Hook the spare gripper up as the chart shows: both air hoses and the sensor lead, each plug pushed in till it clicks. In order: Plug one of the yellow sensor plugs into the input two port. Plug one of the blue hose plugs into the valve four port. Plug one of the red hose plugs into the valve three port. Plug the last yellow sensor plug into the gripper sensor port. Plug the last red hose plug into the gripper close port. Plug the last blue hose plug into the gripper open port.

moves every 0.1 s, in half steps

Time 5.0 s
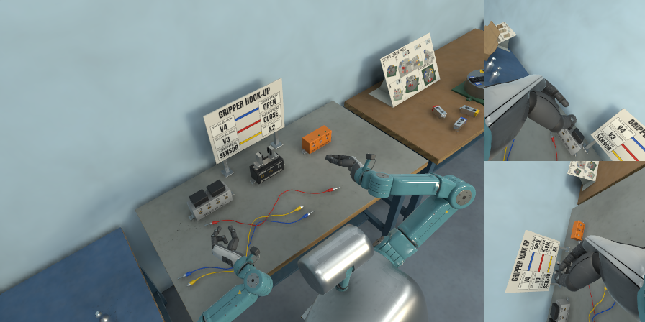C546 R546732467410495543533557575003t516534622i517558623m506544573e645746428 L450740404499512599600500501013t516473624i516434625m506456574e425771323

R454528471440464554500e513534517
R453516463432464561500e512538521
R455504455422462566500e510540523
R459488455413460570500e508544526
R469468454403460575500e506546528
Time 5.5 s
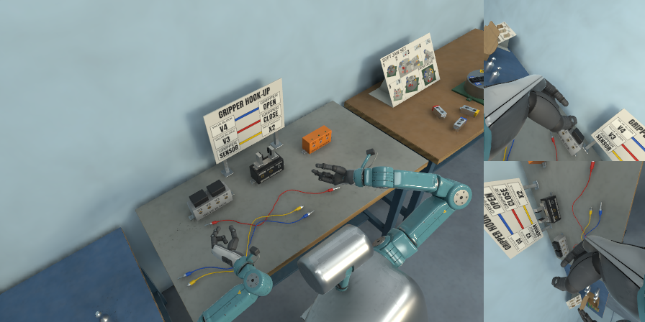C546 R534731455411462526466592516015t515526624i515568625m506544574e648755433 L450739404499512599600500501015t515474624i515433625m506456574e425771323

R481452461395460578500e504548530
R494438476387460578500e500550532
R508428495381460579500e496552534
R519426519377460579500e491552537
R531430544373458577500
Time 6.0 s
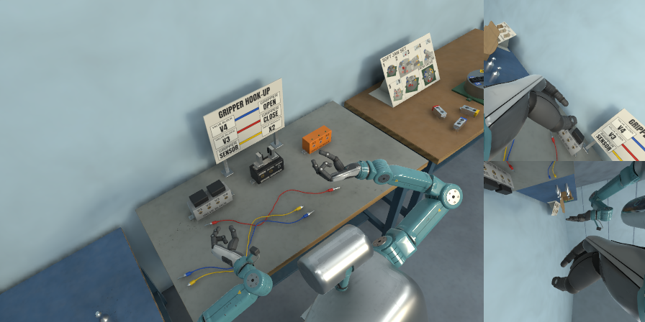C546 R536713455433447552433512427015t515526624i515568625m506544574e648767441 L450739405499512599600500501015t515474624i515433625m506456574e425771323

R539442569371458575500
R541462593371462573500
R536488612371466571500
R529518622373468569500
R519550625376474565500
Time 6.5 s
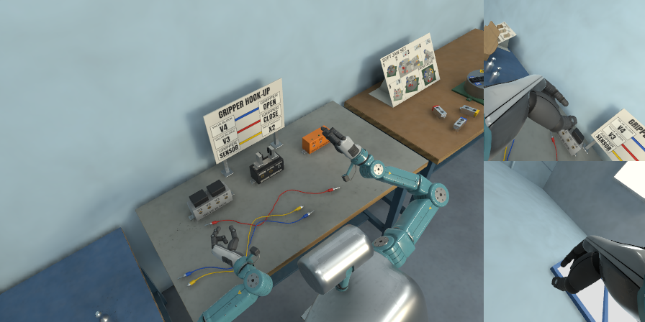C546 R545711483434486574487406470015t515526624i515568625m506544574e643779449 L450739404499512599600500501015t515474624i515433625m506456574e425771323

R508576618380480559500e470538536
R497598604385484552500e472528528
R488612587391490546500e470522526
R481624570396496537500e470524526
R477626548406502529500e464520527
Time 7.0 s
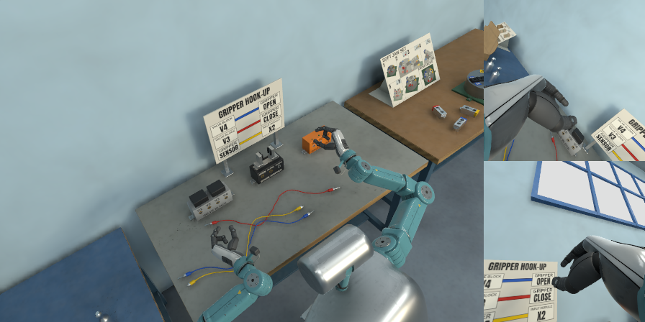C546 R542741506423527559525428565015t515526624i515568625m506544574e635786457 L450739404499512599600500501015t515474624i515433625m506456574e425771323

R478624528415506522500e470516522
R479616514423508516500e471514520
R482604501432508509500e473514518
R485590493444508504500e473512516
R489576487454508501500e475510514
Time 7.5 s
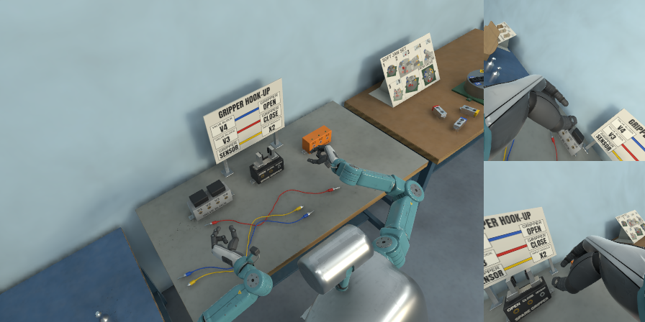C546 R537770507423550539536483592015t515526624i515568625m506544574e627790462 L450740404499512599600500501015t515474624i515433625m506456574e425771323

R491562487462508501500e481506511
R495546488472506498500e486502507
R497530490482504497500e490500505
R500516494490502499500
hold
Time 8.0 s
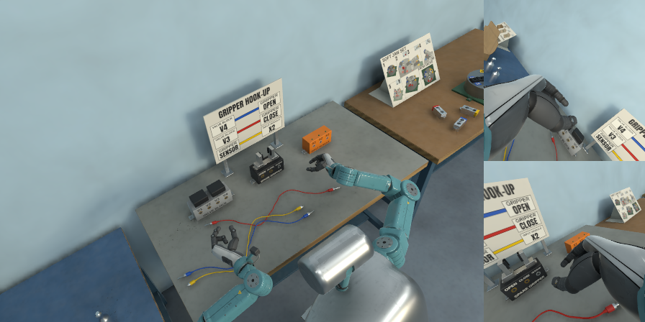C546 R536780504425557532539500592015t515526624i515568625m506544574e624791463 L450740404499512599600500501015t515474624i515433625m506456574e425771323

hold
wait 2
L498500500
L488506499498498498500
L466518496494496496500
L437536492488492495500e492538467
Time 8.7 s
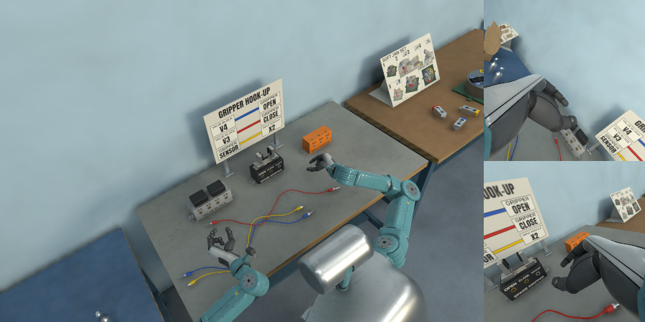C546 R536780504425557532539500592015t515526624i515568625m506544574e624791463 L445742404497515599600499503015t515474624i515433625m506456574e424772321

L411552484481488493500e493552456
L392570476477484492500e496558442
L381582464473482494500e501560428
L380590452470482494500e508550421
L388588442468482496500e514538421
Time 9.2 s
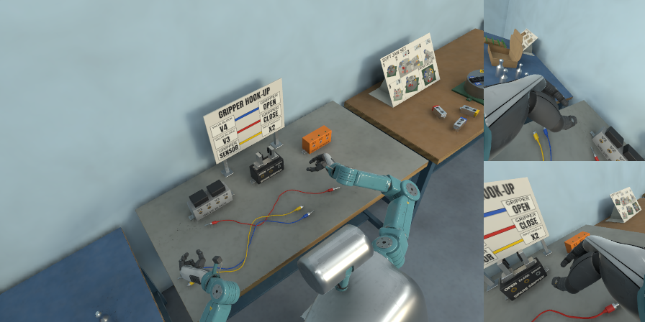C546 R536780504425557532539500592015t515526624i515568625m506544574e624791463 L418761396486536592598495517015t515474624i515433625m506456574e424787304

L401582439468484498500e519526426
L420570442472486500500e520516436
L440554450476490500500e517506451
L461536465482492499500e510502471
L481518481e505502488
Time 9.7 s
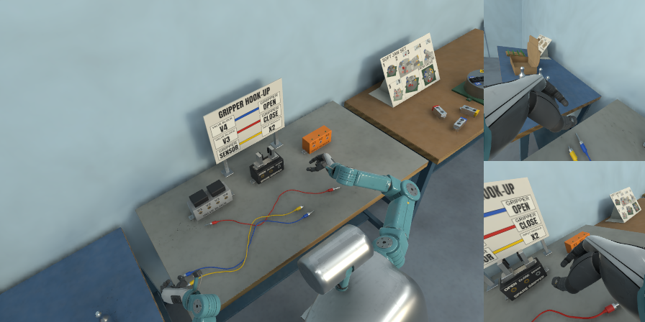C546 R536780504425557532539500592015t515526624i515568625m506544574e624791463 L398779381477557579596499529015t515474624i515433625m506456574e429791289

Le502502494
hold
hold
hold
R500496500 L502498500
R500488498e494498500 L502488498e500498504
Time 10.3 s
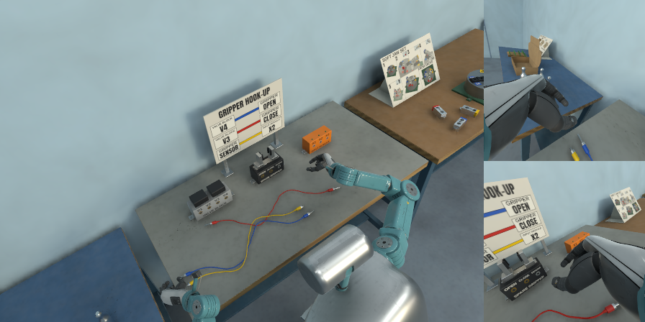C546 R536779504425557532539500592015t515526624i515568625m506544574e624791464 L398779380476557579596500529015t515474624i515433625m506456574e429791288

R502476498e492494499 L502476498500500502500e503494508
R502466498e490486497 L502466498e505486510
R502458498502500500500e488478495 L502458498e505478512
R500450498e484474497 L500450498e505474516
R500446500e480474497 L500444498e503474520
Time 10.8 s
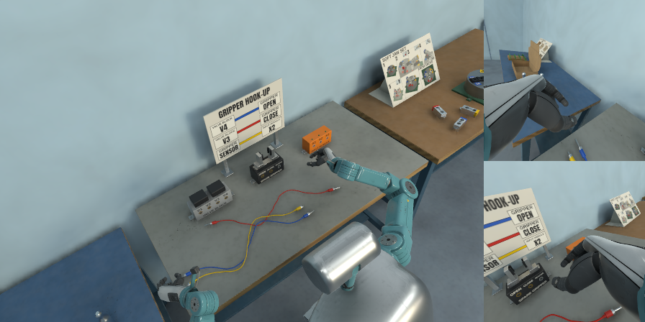C546 R536771503424557532539499592015t515526624i515568625m506544574e621787463 L398771380476557579596500529015t515474624i515433625m506456574e430787291

R500448500e484472497 L500448500e505472518
R500456500e490470495 L500456502e507470512
R502462500e493470492 L502462500e508470505
R500460500e491470493 L500462500e508470505
R500458500e489468493 L500458500e509470509
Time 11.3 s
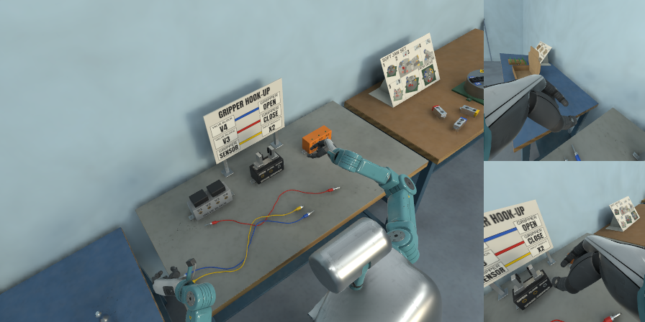C546 R536757503425557532539499592015t515526624i515568625m506544574e617779461 L398757380476557579596500529015t515474624i515433625m506456574e431778295

R500460500e493468490 L500460500e509468507
R500460500e493468490 L500460500e508468505
R498458500e489468493 L500458500e509468507
R498458500e489468493 L500458502e509468509
R500460502e491468491 L498460502e509468509
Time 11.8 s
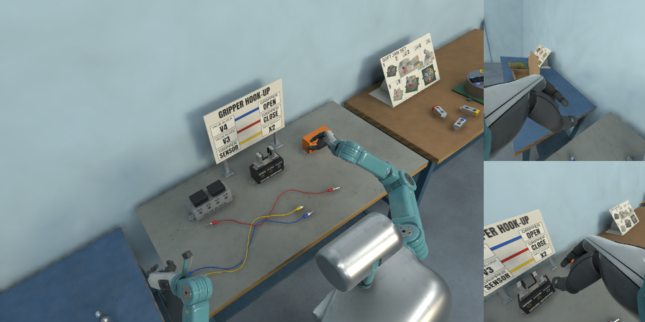C546 R536745503425557532539499592015t515526624i515568625m506544574e615770459 L398745380476557579596500529015t515474624i515433625m506456574e434770297

R500460502e489468491 L500458500e511468509
R498460500e487468491 L500460500e511468509
R500458500e487468491 L498460502e511468511
R500458500e485470491 L498460502e511470513
R498462502e483472491 L498462500e511472515
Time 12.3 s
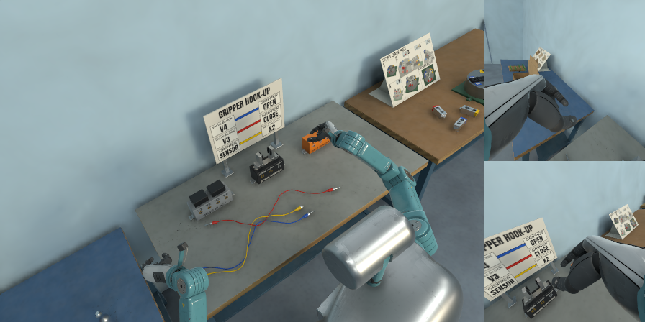C546 R536734504425557532539499592015t515526624i515568625m506544574e612761457 L398734380476557579596500529015t515474624i515433625m506456574e437761300

R498470502e485476489 L500468502e511478515
R498478502e487484489 L498478502e513484513
R498490502498500500500e483498491 L498490502e511496515
Re484506495 Le505504514
hold
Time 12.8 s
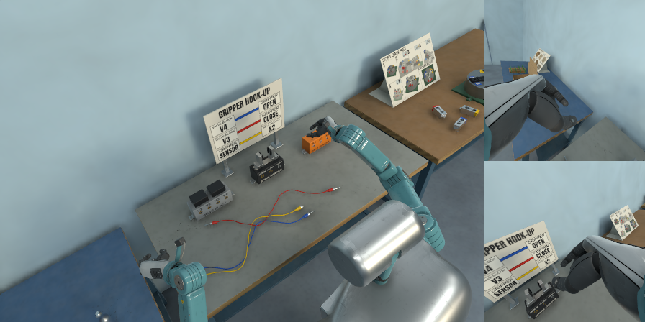C546 R536730504424557532539500592015t515526624i515568625m506544574e608759454 L397730380476557579596500529015t515474624i515433625m506456574e439759303

L500498500500500500500
hold
hold
R507520491
R515544483
